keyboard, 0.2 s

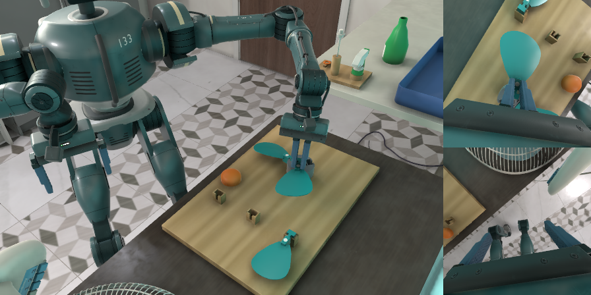R -321 558 589, 0 100 0, -91 0 -42, 110. L 168 673 737, -10 95 -29, -94 0 34, 12. Base. Camera 779, -3 64 77, 100 4 0

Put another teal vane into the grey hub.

L> f6 w1 x12
